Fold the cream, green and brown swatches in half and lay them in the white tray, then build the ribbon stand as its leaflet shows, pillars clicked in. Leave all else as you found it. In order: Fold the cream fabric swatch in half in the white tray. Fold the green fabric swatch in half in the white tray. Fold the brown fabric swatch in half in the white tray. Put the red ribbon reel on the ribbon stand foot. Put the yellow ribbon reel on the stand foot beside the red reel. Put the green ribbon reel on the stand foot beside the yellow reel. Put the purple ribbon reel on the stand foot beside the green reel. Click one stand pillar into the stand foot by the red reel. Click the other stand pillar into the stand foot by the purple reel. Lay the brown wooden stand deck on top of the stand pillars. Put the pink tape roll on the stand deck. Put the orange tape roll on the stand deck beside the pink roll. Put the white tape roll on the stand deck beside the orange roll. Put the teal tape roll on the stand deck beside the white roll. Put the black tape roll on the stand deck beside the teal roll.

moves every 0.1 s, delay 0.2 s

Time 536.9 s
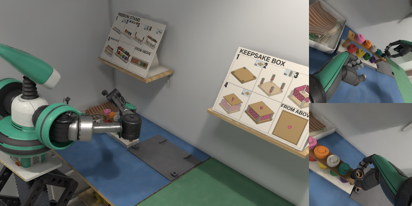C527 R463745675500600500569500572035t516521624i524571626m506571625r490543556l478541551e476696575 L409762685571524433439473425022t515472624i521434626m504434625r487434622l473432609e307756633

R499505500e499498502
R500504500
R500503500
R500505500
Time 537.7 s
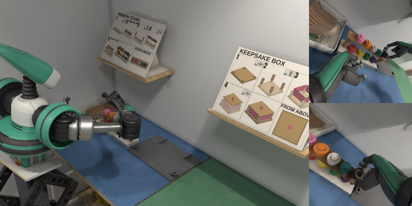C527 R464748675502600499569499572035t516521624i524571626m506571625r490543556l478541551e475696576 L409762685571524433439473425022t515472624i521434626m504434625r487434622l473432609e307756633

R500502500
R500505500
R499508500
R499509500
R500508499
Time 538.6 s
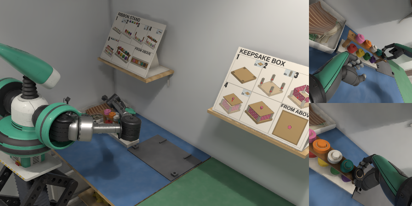C527 R463753675502600499569499572035t516521624i524571626m506571625r490543556l478541551e475698576 L409762685571524433439473425022t515472624i521434626m504434625r487434622l473432609e307756633

hold
Rt500506499i500497499m500497499
Rt500499500i500499500m500499500
Ri500501500m500501500
Rt500499500i500502500m500502500
Rt500499500i500503500m500503500
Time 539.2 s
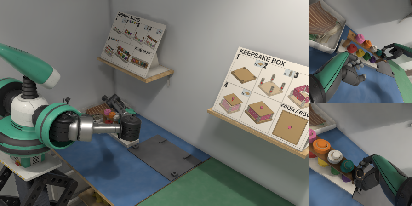C527 R463753675502600499569499573037t516519625i524571626m506571625r490543556l478541551e475698576 L409762685571524433439473425022t515472624i521434626m504434625r487434622l473432609e307756633

Rt500498500i500503500m500503500
Rt500493500i500508500m500508500r500500503l500500502
Rt500495500i500506500r500499504l500499503
Rr500498507l501498506
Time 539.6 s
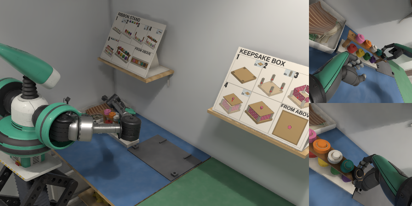C527 R463753675502600499569499573042t516517625i524575626m507574626r490543556l478541551e475698576 L409762685571524433439473425022t515472624i521434626m504434625r487434622l473432609e307756633

Rt499500500l500499504
Rr500500504
Rr500500502l500500502
Rr500500502
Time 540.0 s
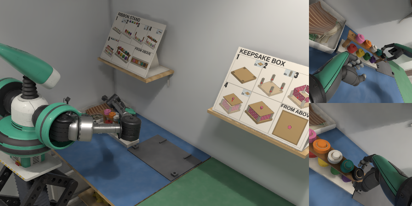C527 R463753675502600499569499572052t515513625i524580626m507581626r490541563l478540556e475698576 L409762685571524433439473425022t515472624i521434626m504434625r487434622l473432609e307756633

hold
Rr500500502l500500501
Rr500499501
Rl501500501
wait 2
R500491500t500495500i500505500m500505500
R501481498500500501500
R502473493
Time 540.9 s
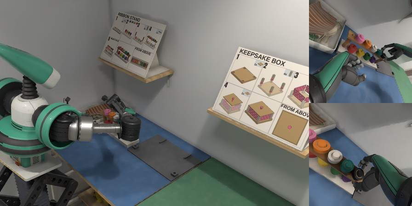C527 R463753675502600499569499572052t515513625i524580626m507581626r490540566l479540559e475698576 L409762685571524433439473425022t515472624i521434626m504434625r487434622l473432609e307756633

R504472484501500502500
R506477472e509488473
R509485462e510489462
R510492457
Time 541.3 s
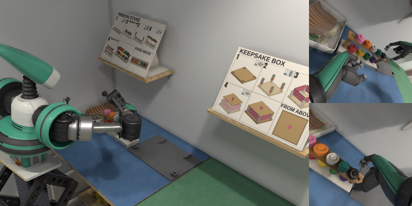C527 R464742671500600500569500572061t515509625i524585626m507585626r490540566l479540559e478694569 L409762685571524433439473425022t515472624i521434626m504434625r487434622l473432609e307756633

R510494456
R509496455
R509498455499500499500
R509500455
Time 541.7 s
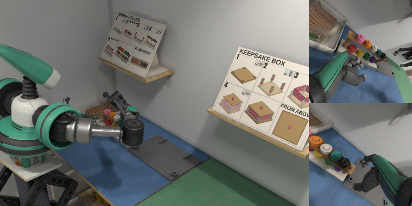C527 R468739654500600501569500572061t515509625i524585626m507585626r490540566l479540559e480691551 L409762685571524433439473425022t515472624i521434626m504434625r487434622l473432609e307756633

R508500456
R507500463
R505500473
R503500486
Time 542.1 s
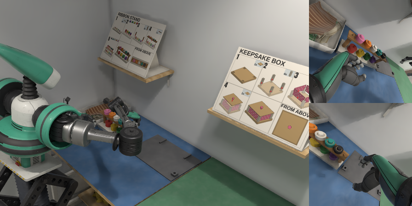C527 R472739636501600500569499572061t515509625i524585626m507585626r490540566l479540559e477689532 L409762685571524433439473425022t515472624i521434626m504434625r487434622l473432609e307756633

hold
hold
hold
hold
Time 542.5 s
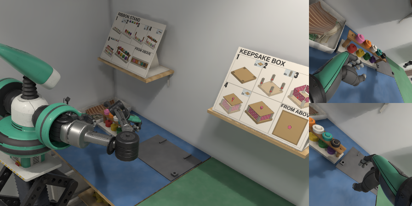C527 R473739631500600500569500572061t515509625i524585626m507585626r490540566l479540559e475689528 L409762685571524433439473425022t515472624i521434626m504434625r487434622l473432609e307756633

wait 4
L499499499
L494494496
L486485490
L478476483
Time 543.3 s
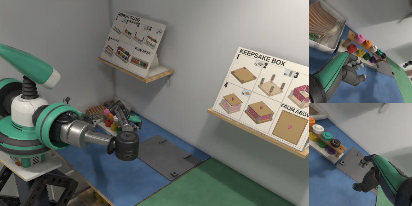C527 R473739631500600500569500572061t515509625i524585626m507585626r490540566l479540559e476689529 L409762684571524433439473425022t515472624i521434626m504434625r487434622l473432609e306756633

L474471477
L476472476
L484480482
L492490490e489496496
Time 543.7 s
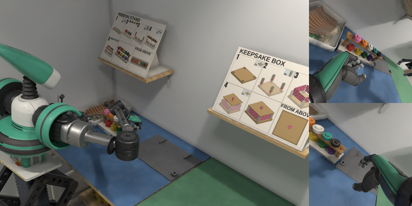C527 R473739631500600500569500572061t515509625i524585626m507585626r490540566l479540559e476689529 L400752677571525434439473425022t515472624i521434626m504434625r487434622l473432609e297754626

hold
hold
hold
hold
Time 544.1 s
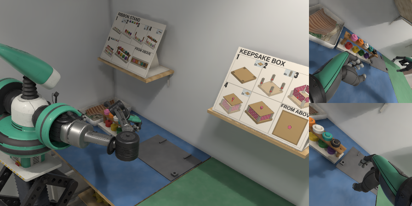C527 R473739631500600500569500572061t515509625i524585626m507585626r490540566l479540559e476689529 L397749674571524434439473425022t515472624i521434626m504434625r487434622l473432609e294753625

Lt500504500i500496499m500496500r500496500l500496500
Lt500510500i500491499m500491500r500491500l500490500
Lt500515501i500486500m500486501r500489500l500486500
Lt500517500i500483500m500484500r500488500l500483500
Lt500518500i500482500m500483500r500485500l500484498
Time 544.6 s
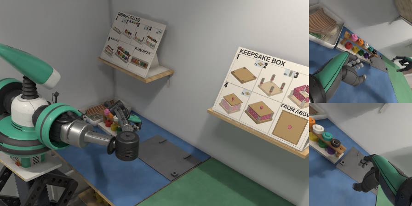C527 R473739631500600500569500572061t515509625i524585626m507585626r490540566l479540559e476689529 L397749674571524433439473426034t515477624i521429625m504428625r487428622l473425609e295753625

Lt500518500i500483500m500482500r500483500l500485496
Lt500518500i500486501m500482500r500480500l500490496
Lt500516499i500486499m500484500r500484500l499487494
Ll500492496
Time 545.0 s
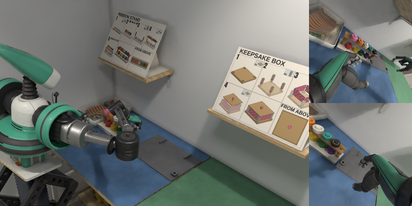C527 R473739631500600500569500572061t515509625i524585626m507585626r490540566l479540559e476689529 L397749674571524433439473426079t515500625i521406626m504406626r487409622l473406607e295753625

Lr500493499l500495497
hold
hold
hold
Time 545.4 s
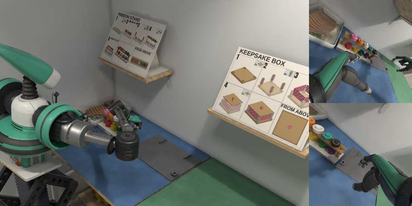C527 R473739631500600500569500572061t515509625i524585626m507585626r490540566l479540559e476689529 L397749674571524433439473426096t515512623i521396625m504394626r487394622l473397603e295753625

Li500498499
hold
hold
hold
hold
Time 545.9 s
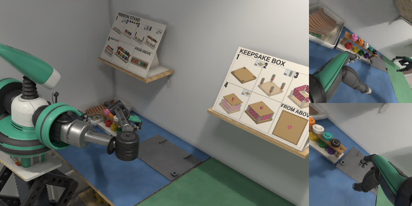C527 R473739631500600500569500572061t515509625i524585626m507585626r490540566l479540559e476689529 L397749674571524433439473426096t515512623i521397625m504394626r487393621l473398603e295753625

hold
hold
hold
hold
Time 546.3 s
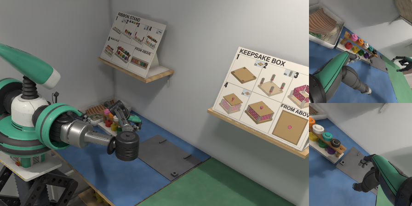C527 R473739631500600500569500572061t515509625i524585626m507585626r490540566l479540559e476689529 L397749674571524433439473426096t515512623i521398625m504394626r487393621l473398603e295753625

Ll499498499
hold
hold
hold
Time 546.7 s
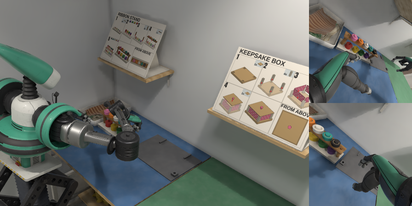C527 R473739631500600500569500572061t515509625i524585626m507585626r490540566l479540559e476689529 L397749674571524433439473426096t515512623i521398625m504394626r487393621l473398603e295753625

done
